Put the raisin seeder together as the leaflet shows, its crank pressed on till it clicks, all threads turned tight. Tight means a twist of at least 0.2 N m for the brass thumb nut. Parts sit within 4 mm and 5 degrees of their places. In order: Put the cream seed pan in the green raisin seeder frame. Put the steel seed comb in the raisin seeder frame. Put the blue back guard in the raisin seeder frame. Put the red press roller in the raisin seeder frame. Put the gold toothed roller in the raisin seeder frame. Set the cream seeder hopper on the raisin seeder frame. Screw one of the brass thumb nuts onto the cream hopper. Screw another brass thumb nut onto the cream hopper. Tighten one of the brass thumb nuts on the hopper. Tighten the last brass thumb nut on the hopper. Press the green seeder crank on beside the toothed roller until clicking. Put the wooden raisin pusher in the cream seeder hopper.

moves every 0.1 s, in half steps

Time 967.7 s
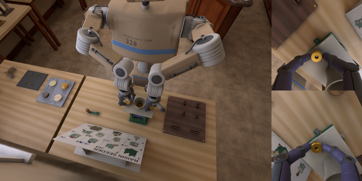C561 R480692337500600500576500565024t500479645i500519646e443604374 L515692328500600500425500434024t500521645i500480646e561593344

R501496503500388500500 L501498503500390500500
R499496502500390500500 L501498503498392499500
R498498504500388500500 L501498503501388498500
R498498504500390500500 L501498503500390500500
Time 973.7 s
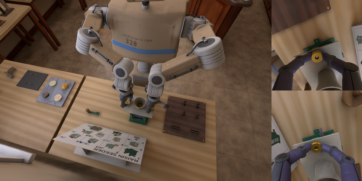C561 R480692337500600500564500577019t500481645i500517645e443604373 L516692328500600500436500423019t500518645i500483646e561595343

R497496505499584502500t500509497i500487495 L498496504499584502500t500491497i500514495
R497498505500542500500t500499500i500499500 L498496504499542502500t500501500i500501500
R497498505500490500500t500498500i500502500 L498496504500488500500t500503500i500498500
R497498505500434500500t500498500i500502500 L498496504500434500500e500510496
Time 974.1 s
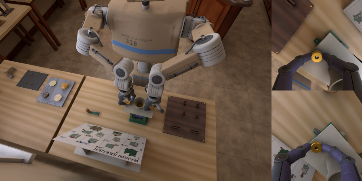C561 R480692337500600500585500552022t500479645i500518646e443605373 L515692328500600500415500447023t500520645i500481646e561593344

R498498504500400500500 L500498504498400499500
R501496503500392500500e514476508 L501498503499392497500
R500496504500390500500 L501498503501390498500t500499500
R500498504500390500500t500501500 L501498503500390500500
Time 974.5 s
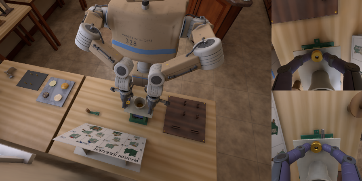C561 R480692337499600500524500597025t500478645i500520646e445599375 L515692328500600500476500403025t500522645i500480646e562597342

R500498504500390500500 L499498502500390500500
R498496504500390500500e502498501 L501498503500390500500
R499496502501414498500i500499500 L501498503500414500500t500499500i500503500
R498498504501456498500t500507498i500490497 L500498504500456500500t500491497i500514495
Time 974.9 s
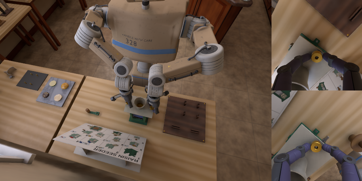C561 R480692337500600500451500587024t500478646i500519646e446597376 L516692328500600500549500413024t500521645i500480646e564601340

R498498504498512499500t500514495i500479492 L498496504500512500500t500484494i500524490
R498498504497566501500t500518493i500474489 L499496502500566500500t500482493i500526488e489484508
R500496504500598500500i500476489 L499496502498598499500t500482493
R499496502500608500500t500518493i500475489 L500496504498608499500i500526488
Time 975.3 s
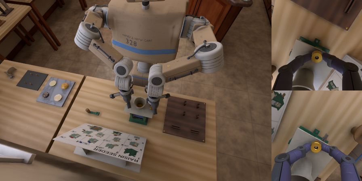C561 R480692338500600500486500599019t500480645i500516645e444600375 L516692328500600500514500401019t500518645i500483645e563599341

R499498502500610500500i500476489 L498496504500610500500
R498496504500610500500 L498496504500610500500
R498496504500608500500i500475488e500516496 L498496504500608500500e490480510
R497498505500610500500e505504498 L498496504500610500500
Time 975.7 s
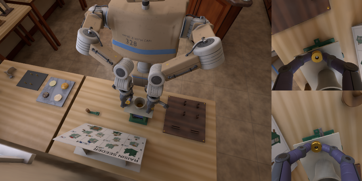C561 R480692337500600500564500577019t500481645i500517645e443605373 L516692328500600500437500423019t500519645i500483645e561594343

R497498505500584500500t500509497i500487495 L498496504499584502500t500491497i500513495
R497498505500542500500t500499500i500499500 L498496504499542502500t500501500i500501500
R497498505500488500500t500498500i500502500 L498496504500488500500t500502500i500498500
R497498505500434500500t500497500i500502500e509482505 L498498504501434498500t500502500
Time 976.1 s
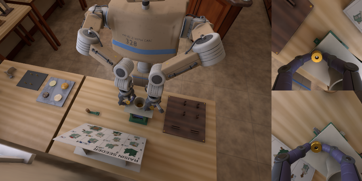C561 R480692337500600500585500552022t500479645i500518646e443605373 L516692328500600500415500447023t500520645i500481646e561593344

R497498505500400500500 L498498504500400500500
R498496504500392500500 L501498503500392500500
R501496503500390500500t500501500 L501498503500390500500e505520491
R501498503500388500500t500501500i500502500 L501498503500388500500
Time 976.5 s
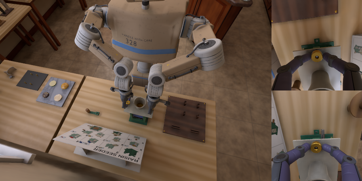C561 R480692337500600500524500597025t500477645i500519646e445599375 L515692328500600500476500403025t500521645i500480646e563597342

R498498504500392500500e507490504 L501498503500392500500
R498496504500392500500e500500500 L501496503501392498500
R501496503498414499500t500501500i500498500 L498498504501414498500t500497501i500503501
R501498503500456500500t500507498i500489497 L498498504500454500500i500498501
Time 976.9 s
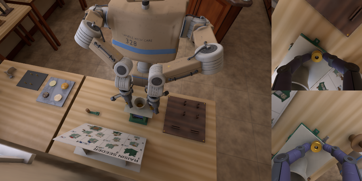C561 R480692337500600500452500587026t500478646i500521646e446597376 L515692328500600500549500413024t500521646i500480646e564601341

R498498504500486500500t500514495i500479492 Lt500501500i500499500
Rt500518493i500474489 Lt500494498i500509497
Ri500476489 Lt500487494i500520492
Rt500518493i500476489 Lt500482492i500527488
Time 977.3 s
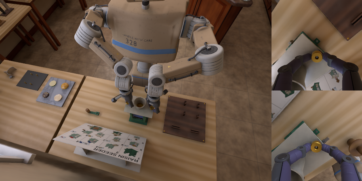C561 R480692337500600500446500584019t500481645i500516645e446597376 L515693328500600500554500416020t500519645i500483645e564601340

Ri500476489 Li500525489
R498496504500524500500 L501496503500524500500t500482493i500526489
R498496504500568500500 L500496504500568500500
R498496504500598500500 L498496504498598499500
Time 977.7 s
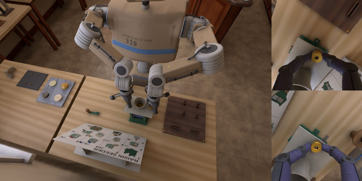C561 R480692337500600500476500597019t500481645i500517645e445598375 L516693328500600500524500403019t500518645i500483646e564600341

R498498504500610500500 L498496504498610499500i500526488e487478511
R498498504500610500500 L498496504500610500500
R498496504500612500500 L498496504500610500500
R498496504500610500500e498518495 L499496502499610502500
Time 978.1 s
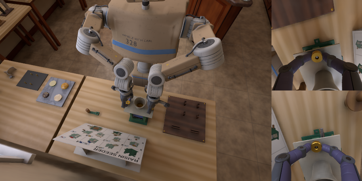C561 R480692337500600500555500583019t500481645i500517645e443604374 L516693328500600500446500416019t500518645i500483646e562596343

R497496505500608500500e499510497 L498496504499610502500
R497496505500586500500t500509497i500487495e503502499 L498496504500586500500t500491497i500514495
R497498505500544500500t500499500i500499500 L498496504500544500500t500501500i500501500
R497498505500488500500t500498500i500502500 L498496504500488500500t500502500i500498500
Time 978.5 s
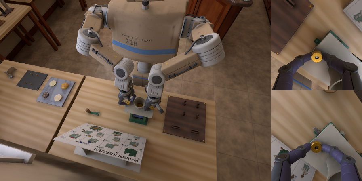C561 R480692337500600500587500549021t500480645i500518646e443605373 L516692328500600500413500451022t500520646i500482646e560593344

R497498505500434500500t500498500 L498498504500434500500t500503500i500497500
R497498505500400500500 L498498504500402500500e505518491
R500496504500392500500 L501498503498394499500
R501496503500390500500 L501498503498392499500
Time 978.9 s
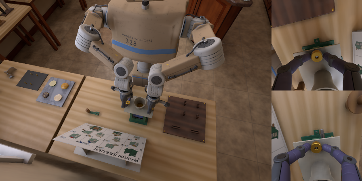C561 R480692337500600500534500594024t500478645i500519645e444601374 L515693328500600500466500406026t500522646i500479646e562596343

R501498503500392500500 L501498503500392500500t500501500i500499500
R500498504500390500500 L501498503500388500500i500498500
R498496504498392499500e504490505 L499496502501390498500e499518493
R498496504501414498500t500499500i500502501e498502499 L498496504501414498500t500496500i500504500
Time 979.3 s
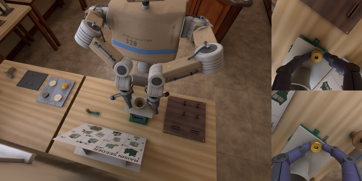C561 R480692337500600500457500590024t500478645i500519645e446597376 L515692328500600500544500410029t500523646i500478646e564600341

R498496504500454500500t500506498i500491498 L500498504500456500500i500504500
R499498502500510500500t500514495i500481493 L500498504500510500500t500496500
R501498503498566499500t500519493i500474488 L500498504500566500500t500499500
R500498504498600499500i500476489 L498498504500600500500t500492497i500512496
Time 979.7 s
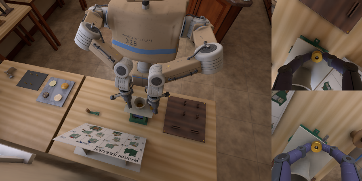C561 R480692337500600500476500597019t500481645i500517645e445599375 L516693328500600500524500403023t500520646i500481646e563600341

R498498504500610500500t500517494i500475489 L498498504500610500500t500485494i500522491
R498498504500610500500 L498496504499610502500t500481492i500526488e490478510
R498498504500610500500 L498496504499610502500
R498498504500610500500t500517493e502514496 L498496504500610500500t500481492i500526488
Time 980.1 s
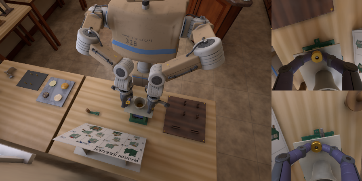C561 R480692337500600500555500584019t500481645i500517645e443604373 L516693328500600500445500416020t500519645i500483646e562596343

R498498504500608500500e504502500 L498496504500608500500
R497498505500586500500t500509497i500487495 L498496504499586502500t500490497i500514495
R497498505500542500500t500499500i500499500 L498496504499542502500t500501500i500501500
R497498505500490500500t500498500i500502500e506494501 L498496504500488500500t500503500i500498500
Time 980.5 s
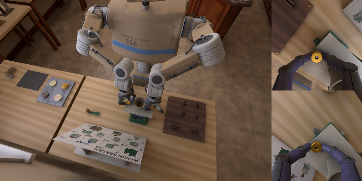C561 R480692337500600500587500549021t500480645i500518646e443605373 L516693328499600500413500451022t500520646i500481646e561593344

R499498506500434500500t500498500e511482504 L498496504500434500500t500503500i500498500
R497498505500400500500 L498498504500402500500
R499498502500392500500 L501498503501392498500
R501498503500390500500 L501498503501390498500
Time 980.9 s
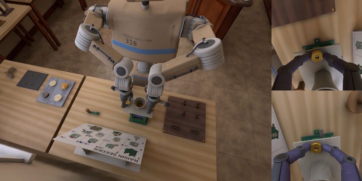C561 R480692337499600500533500594024t500478645i500519645e444601375 L515693328500600501467500406026t500522646i500480646e562596342

R501496503500392500500 L501498503498390499500i500499500e501518494
R500496504500392500500 L501498503498392499500t500501500i500498500
R498496504500390500500e502498501 L501496503500390500500
R498496504501416498500t500502500i500498500 L499496502500416500500t500499500i500502500
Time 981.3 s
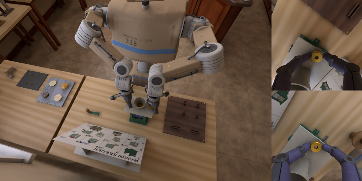C561 R480692338499600500456500590024t500478645i500519645e446597376 L516692328500600500544500410028t500523646i500478646e564600341

R498498504501458498500t500509497i500488496 L498498504500458500500t500492498i500512497
R499498502498512499500t500516494i500478491 L498498504500512500500t500496500i500504500
R498498504497566501500t500518493i500475489 L501498503500566500500t500499500i500501500
R500496504500600500500t500518493i500475489 L501496503500600500500t500493497i500511496
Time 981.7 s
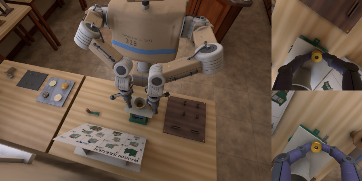C561 R480692337500600499476501597019t500480645i500516645e445598375 L516693328500600500525500403023t500520646i500481646e564600341

R498498504500610500500 L500498504500610500500t500485494i500522490
R498498504500610500500 L498498504500612500500t500482492i500527487e487478511
R498496504500608500500 L498496504500608500500t500483493
R498496504500608500500e500518496 L498496504500608500500t500483493
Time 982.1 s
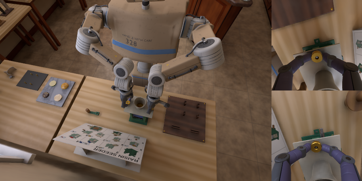C561 R480692337500600500555500583019t500481645i500516645e443604374 L516693328500600501445501416020t500519645i500483645e562596343

R498498504500608500500e504510497 L498496504499608502500
R497498505500586500500t500509497i500487495 L498496504499586502500t500491497i500514495
R497498505500544500500t500499500i500499500 L498496504500544500500t500501500i500501500
R497498505500488500500t500498500i500502500 L498496504500488500500t500502500i500498500
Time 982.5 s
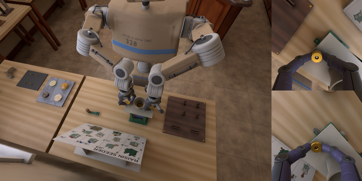C561 R480692337500600500587500549021t500480645i500518645e443606373 L515693328500600501413500451022t500520645i500481646e560593344

R497498505500434500500e511482504 L498496504498434499500t500502500
R498498504500400500500 L500498504498400499500
R498496504500392500500 L501498503500392500500
R501496503500392500500 L501498503500392500500
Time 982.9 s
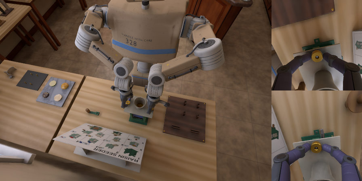C561 R480692338499600500535500594024t500478645i500519645e444601374 L515693328500600500465500406025t500521645i500480645e562596342

R501498503500388500500 L499498502500388500500e501518494
R500498504500388500500 L499496502500388500500
R498496504500390500500e504494502 L501496503500390500500
R498496504500416500500t500501500i500498500 L501498503501414498500t500497501i500503501
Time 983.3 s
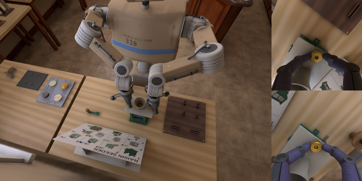C561 R480692337499600500456500590024t500478645i500519645e446598376 L516692328500600500544500410025t500521645i500480646e564600341

R499498502498458499500t500509497i500488496 L498498504501458498500i500498501
Rt500516494i500478491 L498498504500488500500t500497501
R498498504500498500500t500517493i500475489 Lt500495498i500508497
Rt500517494i500475489 Lt500488494i500520492
